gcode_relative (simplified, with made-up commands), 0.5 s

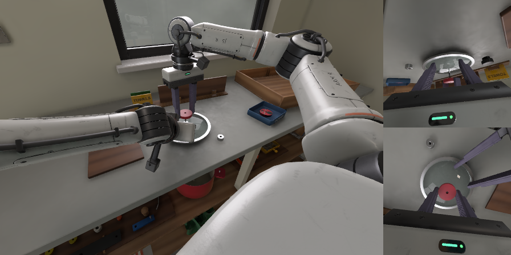R 487 -353 77, 0 0 -100, 16 99 0, 53. L 441 -293 37, 43 -58 -69, 81 59 0, 70. Camera 131 -57 378, 57 -53 -63, -68 -73 0

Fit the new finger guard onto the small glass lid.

T1 G91 G1 X-0.2 Y0.2 Z-23.6 A0.0 B0.0 C0.0 S46.8
